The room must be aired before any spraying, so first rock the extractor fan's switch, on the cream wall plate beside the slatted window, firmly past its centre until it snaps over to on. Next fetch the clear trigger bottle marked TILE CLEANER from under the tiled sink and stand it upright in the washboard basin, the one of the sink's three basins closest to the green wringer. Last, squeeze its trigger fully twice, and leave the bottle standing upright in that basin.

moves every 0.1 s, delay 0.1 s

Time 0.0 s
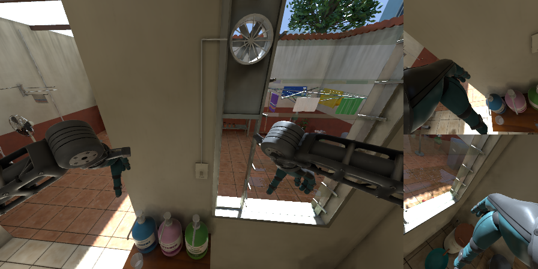C526 R567589328495600503597504526096t515488623i521606624m504606625r487607622e600540247 L435585333500600499527499404096t515512623i521394624m504394625r487393622e376571256 E505526

hold
L505504502501500498500
L512511506503500495500
L522520511506500490500
L530527515508500487500
L535532517510500485500
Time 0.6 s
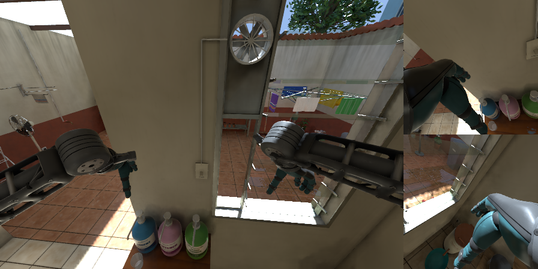C526 R567589328495600503597504526096t515488623i521606624m504606625r487607622e600540247 L442590336510599505528502404096t515512623i521394624m504394625r487393622e376574257 E505526

L538535518510500484500
L539536519511500483500
L539535520511500482500
L539536519511501482500e506522505
L539536519511501483500
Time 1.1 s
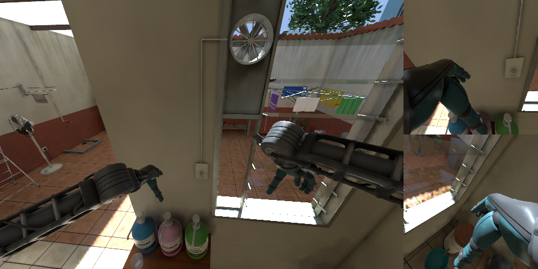C526 R567589328495600503597504526096t515488623i521606624m504606625r487607622e600540247 L464609347540589523530511405096t515512623i521394624m504394625r487393622e378586260 E505526

L539536519511500483500
L540536520511500482500
L540537520511500482500
L539537520511500483500
L538536519511499483500e528541507
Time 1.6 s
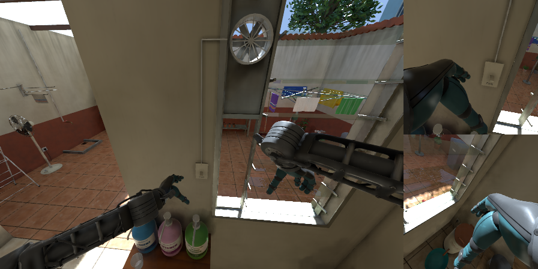C526 R567589328495600503597504526096t515488623i521606624m504606625r487607622e600540247 L485626357563568537534519408096t515512623i521394624m504394625r487393622e387603265 E505526

L537535519510499484500
L533532516509500486500
L528527514508500488500
L522521512507499490500
L518517509505499492500
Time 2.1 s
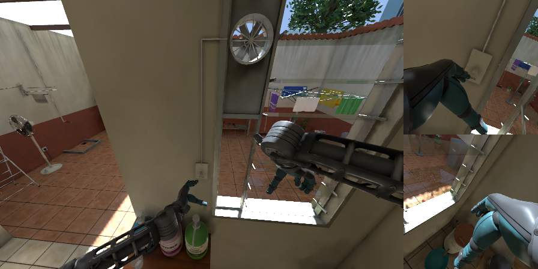C526 R567589328495600503597504526096t515488623i521606624m504606625r487607622e600540247 L501640365577546545539523411096t515512623i521394624m504394625r487393622e403622265 E505526

L511511506503500495500
L504505503
hold
hold
hold
L500500501
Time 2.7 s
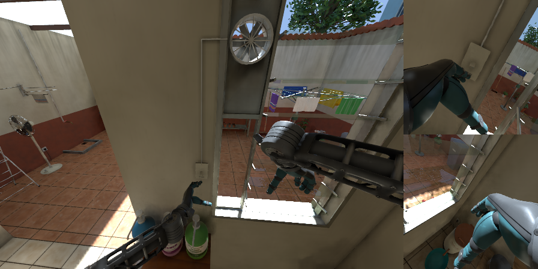C526 R567589328495600503597504526096t515488623i521606624m504606625r487607622e600540247 L504642367578541546540524411096t515512623i521394624m504394625r487393622e407626264 E505526

L499500503
L499499506
L499498506
L500498506
L499499506
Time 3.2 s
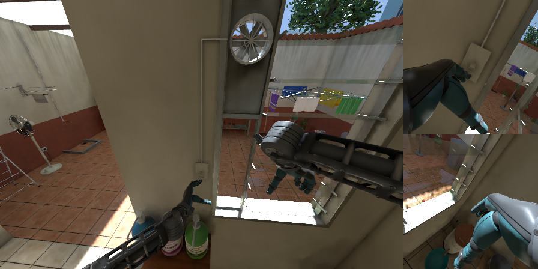C526 R567589328495600503597504526096t515488623i521606624m504606625r487607622e600540247 L504642369578541546540524411096t515512623i521394624m504394625r487393622e408626265 E505526

L499499506e503496504
L499499506e502496503
L499499506e503497503
L499499506e503498503
L500499506e503498503
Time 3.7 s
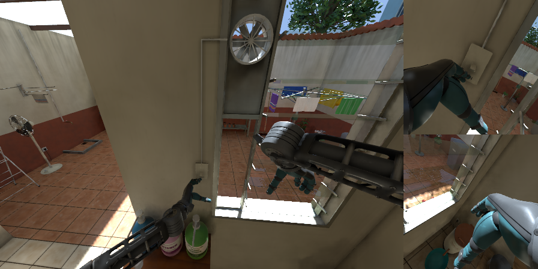C526 R567589328495600503597504526096t515488623i521606624m504606625r487607622e600540247 L503642372579541546540524411096t515512623i521394624m504394625r487393622e409625266 E505526

L500500507e504499503
L501500506e505499503
L500500506e504498502
L501500506e504498502
L501500506e505499503
